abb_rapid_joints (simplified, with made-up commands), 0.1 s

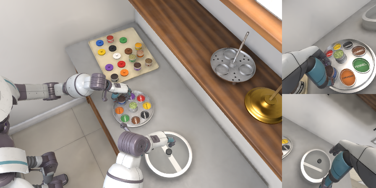R joints 88 58 -39 119 -122 93 -135, 707 -294 272, 0 0 -100, 100 0 0, 119, tips 21 -14 152, 30 130 154, 6 130 155. L joints 55 26 -25 120 18 -97 33, 696 151 47, 0 0 -100, -100 0 0, 44, tips 21 -24 153, 30 -89 154, 6 -89 154. Torso joints 405. Base. Camera 490 -639 1353, 21 50 -84, 92 -40 0
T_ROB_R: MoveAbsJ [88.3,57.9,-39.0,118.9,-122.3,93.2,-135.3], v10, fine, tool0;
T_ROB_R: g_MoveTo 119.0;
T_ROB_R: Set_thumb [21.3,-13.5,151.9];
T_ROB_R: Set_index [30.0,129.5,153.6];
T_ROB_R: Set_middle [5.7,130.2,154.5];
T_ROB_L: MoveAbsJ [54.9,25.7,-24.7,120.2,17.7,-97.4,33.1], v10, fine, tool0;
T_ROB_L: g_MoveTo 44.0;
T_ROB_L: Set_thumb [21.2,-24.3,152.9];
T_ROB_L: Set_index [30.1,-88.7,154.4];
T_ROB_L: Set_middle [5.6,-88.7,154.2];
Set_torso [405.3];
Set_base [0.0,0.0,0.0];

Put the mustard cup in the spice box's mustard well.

T_ROB_R: MoveAbsJ [88.3,57.9,-39.0,118.9,-122.4,93.2,-135.3], v10, fine, tool0;
T_ROB_L: MoveAbsJ [54.8,25.7,-24.8,120.0,17.6,-97.3,33.1], v10, fine, tool0;
T_ROB_L: g_MoveTo 45.4;
T_ROB_L: Set_thumb [21.2,-23.2,152.9];
T_ROB_L: Set_index [30.2,-89.7,154.4];
T_ROB_L: Set_middle [5.5,-89.7,154.3];
Set_base [0.1,0.2,0.0];
